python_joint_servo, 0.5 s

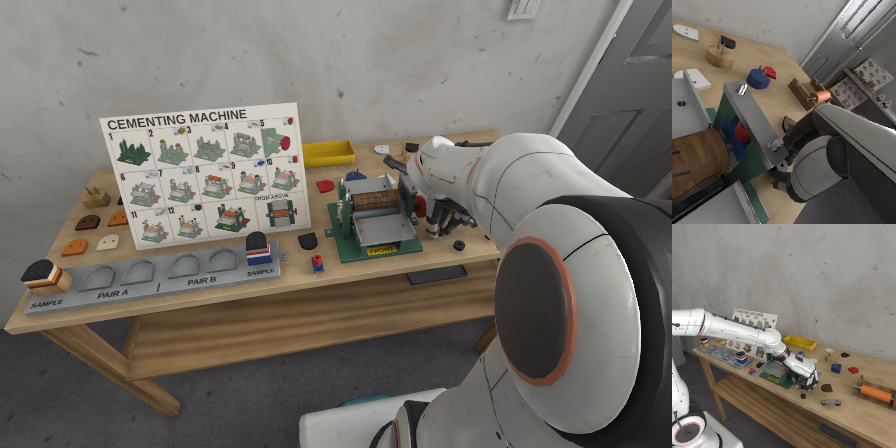R joints 16 -6 128 -54 43 62, 506 -202 21, 0 0 -100, 51 -86 0, 17, tips 20 45 176, 34 81 178, 8 85 178, -14 61 79, -31 59 72. Torso joints 320. Base. Head -10 46. Camera 20 142 589, 69 -12 -72, -17 -99 0
arm.servo_j([0.271, -0.103, 2.232, -0.942, 0.757, 1.088])
arm.gripper.move(0.017)
arm.move_thumb(0.020, 0.045, 0.176)
arm.move_index(0.034, 0.081, 0.178)
arm.move_middle(0.008, 0.085, 0.178)
arm.move_ring(-0.014, 0.061, 0.079)
arm.move_little(-0.031, 0.059, 0.072)
torso.move(0.320)
base.move(0.000, 0.000, 0.000)
head.move(-0.170, 0.799)

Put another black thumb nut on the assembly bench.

arm.servo_j([0.272, -0.163, 2.162, -0.876, 0.876, 0.923])
arm.gripper.move(0.039)
arm.move_thumb(0.021, 0.036, 0.176)
arm.move_index(0.034, 0.096, 0.178)
arm.move_middle(0.009, 0.096, 0.178)
arm.move_ring(-0.013, 0.056, 0.087)
arm.move_little(-0.029, 0.055, 0.079)
head.move(-0.167, 0.799)
